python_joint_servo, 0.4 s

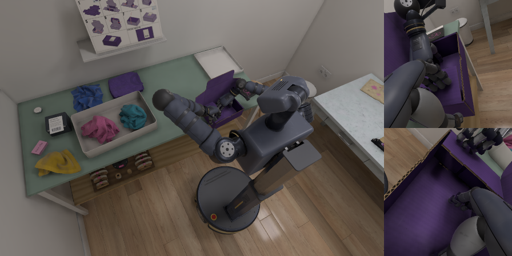R joints 41 41 -56 96 86 -68 -58, 462 -121 815, 1 2 -100, -8 100 2, 96, tips 16 -8 123, 21 105 124, 4 108 125, -13 107 122, -28 104 102. L joints 112 27 -145 122 139 4 -35, 375 21 898, -14 -18 -97, -35 93 -12, 54, tips 15 -13 124, 21 -82 125, 4 -82 125, -13 -85 121, -26 -83 111. Torso joints 703. Base. Camera -191 564 2001, 44 -29 -85, -47 -88 6
right.servo_j([0.713, 0.713, -0.972, 1.670, 1.499, -1.184, -1.006])
right.gripper.move(0.096)
right.move_thumb(0.016, -0.008, 0.123)
right.move_index(0.021, 0.105, 0.124)
right.move_middle(0.004, 0.108, 0.125)
right.move_ring(-0.013, 0.107, 0.122)
right.move_little(-0.028, 0.104, 0.102)
left.servo_j([1.955, 0.478, -2.526, 2.129, 2.432, 0.073, -0.612])
left.gripper.move(0.054)
left.move_thumb(0.015, -0.013, 0.124)
left.move_index(0.021, -0.082, 0.125)
left.move_middle(0.004, -0.082, 0.125)
left.move_ring(-0.013, -0.085, 0.121)
left.move_little(-0.026, -0.083, 0.111)
torso.move(0.703)
base.move(0.000, 0.000, 0.000)

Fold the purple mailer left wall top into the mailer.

right.servo_j([0.709, 0.704, -0.989, 1.648, 1.482, -1.187, -1.007])
right.move_thumb(0.017, -0.007, 0.123)
right.move_index(0.021, 0.107, 0.124)
right.move_middle(0.004, 0.105, 0.126)
right.move_ring(-0.013, 0.106, 0.122)
left.servo_j([1.797, 0.573, -2.354, 2.034, 2.242, -0.118, -0.780])
left.gripper.move(0.052)
left.move_index(0.021, -0.081, 0.126)
left.move_middle(0.004, -0.081, 0.125)
left.move_ring(-0.013, -0.081, 0.121)
left.move_little(-0.027, -0.084, 0.109)
torso.move(0.702)
